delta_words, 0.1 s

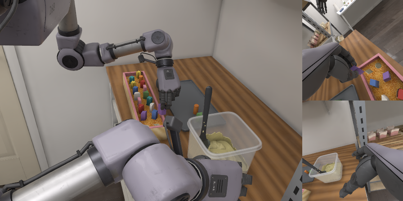R 127 401 359, 2 68 73, 99 7 -9, 96, tips 15 -12 123, 26 105 124, 5 106 125, -16 106 122, -40 102 103. L 58 555 795, 1 100 0, -21 0 98, 12, tips 15 -33 124, 22 -61 125, 5 -59 125, -12 -42 56, -28 -39 51. Base. Camera 698, 1 56 83, 100 -3 0

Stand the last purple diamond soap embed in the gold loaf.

R right 0 tipaway 0t500500500 L left 14 down 7 near 11 cw 3 close 12t501489496i500505499m500507497r500500500l500500500 B500500500
